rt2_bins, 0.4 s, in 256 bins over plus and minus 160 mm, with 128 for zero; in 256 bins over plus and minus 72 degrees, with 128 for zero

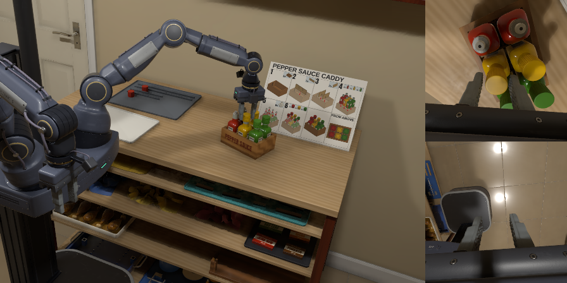R 350 -330 241, 0 0 -100, 0 -100 0, 40. L 530 528 147, 0 1 -100, 73 68 0, 39. Base. Camera 984 -1031 962, -30 81 -50, 92 39 7

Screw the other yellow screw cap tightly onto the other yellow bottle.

0 128 128 128 128 128 128 162 128 129 128 128 127 210 255 128 128 128
